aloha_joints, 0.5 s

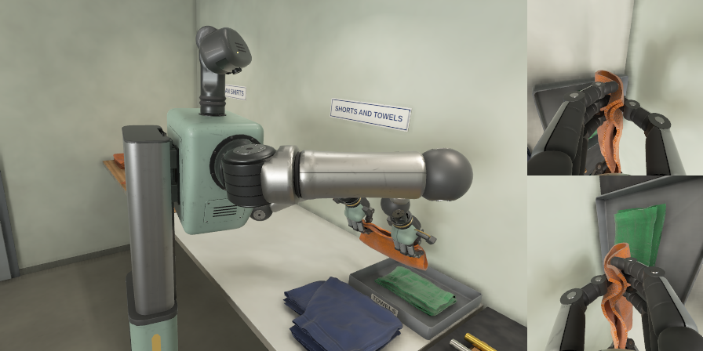R joints 100 37 -116 103 -42 -28 -45, 677 -147 202, 62 13 -77, -75 -18 -64, 4, tips 0 -9 143, 23 3 145, 0 12 146, -23 4 145. L joints 33 -2 -27 96 -68 -103 -75, 636 36 203, 63 15 -77, 75 16 64, 3, tips 0 10 143, 23 -5 145, 0 -12 146, -23 -6 145. Torso joints 805. Base. Camera -166 -840 722, 39 87 -30, 92 -39 5
[0.583, -0.030, -0.479, 1.668, -1.189, -1.796, -1.316, 0.03, 0.000, 0.010, 0.143, 0.023, -0.005, 0.145, 0.000, -0.012, 0.146, -0.023, -0.006, 0.145, 1.743, 0.651, -2.032, 1.797, -0.742, -0.488, -0.783, 0.03, 0.000, -0.009, 0.143, 0.023, 0.003, 0.145, 0.000, 0.012, 0.146, -0.023, 0.004, 0.145, 0.805, 0.000, 0.000, 0.000]

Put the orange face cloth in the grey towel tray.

[0.579, -0.030, -0.475, 1.676, -1.190, -1.798, -1.319, 0.00, 0.000, 0.003, 0.140, 0.023, -0.005, 0.145, 0.000, -0.005, 0.144, -0.023, -0.005, 0.145, 1.744, 0.650, -2.031, 1.802, -0.745, -0.492, -0.778, 0.00, 0.000, -0.003, 0.140, 0.023, 0.003, 0.145, 0.000, 0.006, 0.144, -0.023, 0.003, 0.144, 0.805, 0.074, -0.036, -0.031]
